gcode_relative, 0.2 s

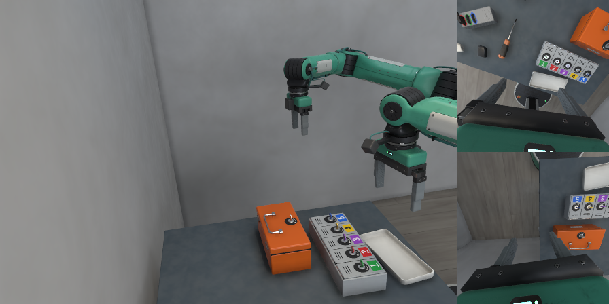R 569 -397 310, 0 0 -100, 5 100 0, 69. L 579 107 305, 0 0 -100, 0 -100 0, 110. Camera 1120 728 763, -22 -90 -38, -95 29 -11

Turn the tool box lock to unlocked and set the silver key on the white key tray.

T1 G91 G1 X21.1 Y30.7 Z-12.8 A0.1 B0.1 C-7.1 S30.2
T2 G91 G1 X0.4 Y0.1 Z-0.2
